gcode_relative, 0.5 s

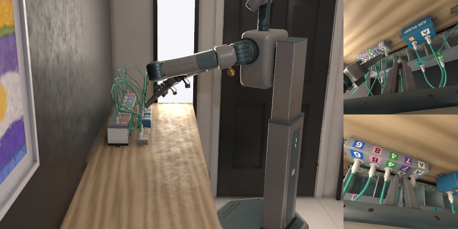R 803 68 59, 46 55 -70, -76 65 0, 10. L 642 154 179, 71 12 -70, -17 99 0, 10. Base. Camera -860 2241 827, 53 -79 -29, -83 -56 1

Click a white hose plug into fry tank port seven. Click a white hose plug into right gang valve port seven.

T1 G91 G1 X-3.4 Y-4.1 Z-22.4 A-2.0 B1.5 C-0.5 S0.0
T2 G91 G1 X-0.3 Y-0.2 Z0.3 A0.0 B0.0 C0.0 S0.0
